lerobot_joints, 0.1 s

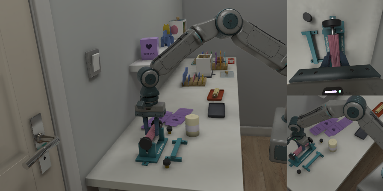R joints -16 47 21 80 -19 56 -59, 590 297 76, 1 0 -100, 98 18 1, 29. Torso joints 544. Base. Camera 122 1201 543, 46 -84 -30, -89 -45 -8
{"j1.pos": -16.3, "j2.pos": 47.1, "j3.pos": 21.2, "j4.pos": 79.5, "j5.pos": -18.7, "j6.pos": 56.5, "j7.pos": -59.0, "grip.pos": 26, "t1.pos": 543.5, "forward.pos": 0.0, "left.pos": 0.0, "turn_left.pos": 0.0}

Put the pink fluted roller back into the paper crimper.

{"j1.pos": -16.3, "j2.pos": 47.3, "j3.pos": 21.1, "j4.pos": 80.0, "j5.pos": -18.9, "j6.pos": 55.7, "j7.pos": -58.9, "grip.pos": 0, "t1.pos": 543.6, "forward.pos": 0.0, "left.pos": 0.0, "turn_left.pos": 0.0}
